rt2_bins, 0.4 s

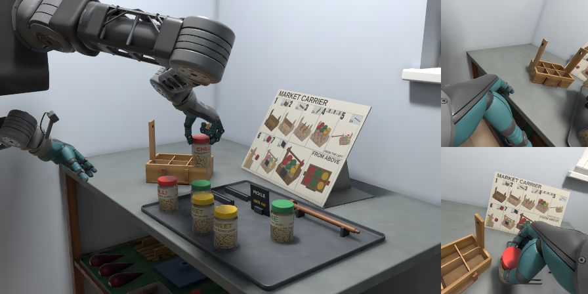R 438 -277 164, 18 27 -94, 83 -56 0, 44, tips 15 16 124, 24 74 125, 6 76 125, -10 42 56. L 192 -81 84, 40 -56 -72, -71 -69 15, 96, tips 15 12 123, 21 -106 124, 4 -106 125, -13 -107 122. Base. Camera -543 -1120 474, 76 60 -25, 62 -78 0

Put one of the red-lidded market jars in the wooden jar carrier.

0 151 197 128 129 127 185 177 128 128 128 128 128 128 128 128 128 128 128 128 128 128 128 128 128 128 0 128 128 128 128 128 128 128 128 128 128 128 128 128 128 128
